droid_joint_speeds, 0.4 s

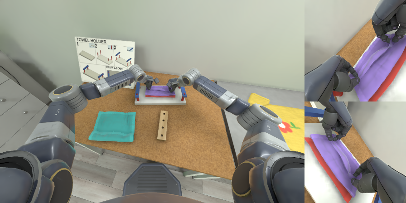R joints 37 70 -82 78 56 -58 22, 616 -136 847, 0 0 -100, 93 36 1, 0, tips 16 48 122, 16 64 125, 7 45 63, -10 43 56, -22 42 51. L joints 17 78 -89 64 59 -53 32, 644 23 847, 0 0 -100, -92 39 0, 0, tips 16 -47 122, 16 -61 124, 7 -45 63, -10 -43 56, -22 -42 51. Torso joints 519. Base. Head 0 52. Camera 110 0 1373, 62 0 -79, 0 -100 0

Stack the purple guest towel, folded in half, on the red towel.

[-0.18, 0.08, 0.06, -0.28, 0.17, -0.10, -0.14, 0.65, -0.002, -0.103, 0.009, -0.004, 0.069, 0.003, 0.000, -0.003, 0.023, 0.000, -0.006, 0.024, 0.001, -0.004, 0.014, -0.14, 0.04, 0.06, -0.26, 0.19, -0.10, -0.22, 0.66, -0.002, 0.100, 0.008, -0.004, -0.070, 0.005, -0.002, 0.008, 0.021, -0.001, 0.009, 0.020, 0.001, 0.001, 0.014, 0.000, 0.000, 0.000, 0.000, 0.00, 0.00]
